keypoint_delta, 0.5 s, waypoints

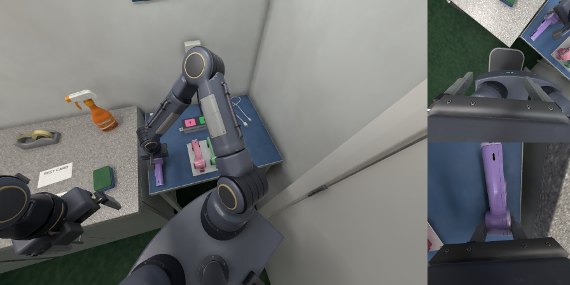R -267 706 345, -14 99 7, -96 -12 -23, 45. L -286 427 40, 0 100 0, 69 0 72, 110. Base. Head -45 58. Camera 736, 0 85 53, 100 0 0

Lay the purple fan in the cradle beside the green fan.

R517436504494499486511501512 L500500500500500500500500500 B500500500 E501500
